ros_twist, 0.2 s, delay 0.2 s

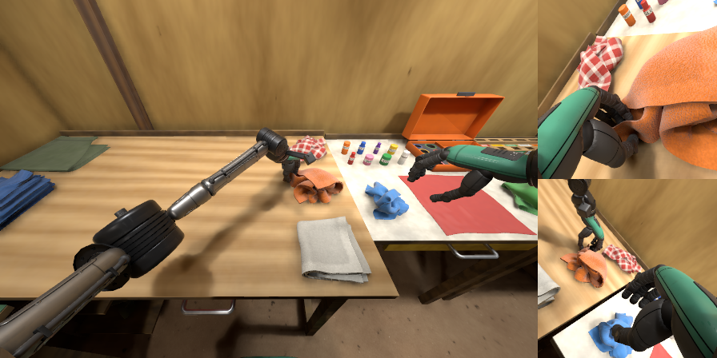R 444 -339 992, 26 14 -96, 84 46 30, 40, tips 15 20 124, 21 74 125, 4 75 125, -12 75 122, -28 77 109. L 653 -74 835, 1 0 -100, -84 54 -1, 22, tips 16 -35 121, 21 -70 124, 4 -74 124, -12 -75 122, -27 -76 109. Base. Head 0 32. Camera 164 0 1261, 75 0 -66, 0 -100 0

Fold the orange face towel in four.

right_twist: {linear: {x: 0.000, y: 0.000, z: 0.000}, angular: {x: 0.00, y: 0.00, z: 0.00}}
right_gripper: {position: 0.040}
right_thumb: {thumb_x: 0.000, thumb_y: 0.000, thumb_z: 0.000}
right_index: {index_x: 0.000, index_y: 0.000, index_z: 0.000}
right_middle: {middle_x: 0.000, middle_y: 0.000, middle_z: 0.000}
right_ring: {ring_x: 0.000, ring_y: 0.000, ring_z: 0.000}
right_little: {little_x: 0.000, little_y: 0.000, little_z: 0.000}
left_twist: {linear: {x: 0.010, y: -0.004, z: 0.000}, angular: {x: 0.00, y: 0.00, z: 0.00}}
left_gripper: {position: 0.005}
left_thumb: {thumb_x: -0.004, thumb_y: 0.040, thumb_z: 0.021}
left_index: {index_x: 0.000, index_y: -0.012, index_z: 0.012}
left_middle: {middle_x: 0.000, middle_y: 0.000, middle_z: 0.000}
left_ring: {ring_x: 0.000, ring_y: 0.008, ring_z: 0.000}
left_little: {little_x: 0.000, little_y: 0.007, little_z: 0.000}
cmd_vel: {linear: {x: 0.000, y: 0.000}, angular: {z: 0.00}}
head: {pan: 0.00, tilt: 0.00}
